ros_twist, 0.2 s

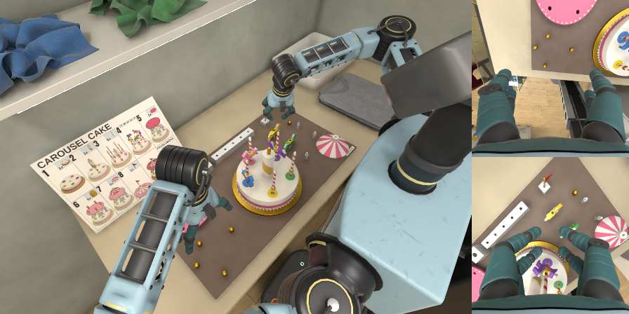R 458 -250 1054, 20 -22 -95, -73 -68 0, 26, tips 18 -21 131, 19 21 131, -19 21 131, -19 -22 131. L 341 223 1118, 0 0 -100, 0 -100 0, 112, tips 19 66 131, 19 -66 131, -19 -66 131, -19 66 131. Base. Camera 108 334 1664, 43 -44 -79, -76 -65 -6

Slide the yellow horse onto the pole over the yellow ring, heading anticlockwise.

right_twist: {linear: {x: 0.067, y: -0.094, z: -0.137}, angular: {x: -0.01, y: 0.00, z: -1.65}}
right_gripper: {position: 0.026}
right_thumb: {thumb_x: 0.000, thumb_y: 0.000, thumb_z: 0.000}
right_index: {index_x: 0.000, index_y: 0.000, index_z: 0.000}
right_middle: {middle_x: 0.000, middle_y: 0.000, middle_z: 0.000}
right_ring: {ring_x: 0.000, ring_y: 0.000, ring_z: 0.000}
left_twist: {linear: {x: 0.000, y: 0.000, z: 0.000}, angular: {x: 0.00, y: 0.00, z: 0.00}}
left_gripper: {position: 0.112}
left_thumb: {thumb_x: 0.000, thumb_y: 0.000, thumb_z: 0.000}
left_index: {index_x: 0.000, index_y: 0.000, index_z: 0.000}
left_middle: {middle_x: 0.000, middle_y: 0.000, middle_z: 0.000}
left_ring: {ring_x: 0.000, ring_y: 0.000, ring_z: 0.000}
cmd_vel: {linear: {x: 0.000, y: 0.000}, angular: {z: 0.00}}
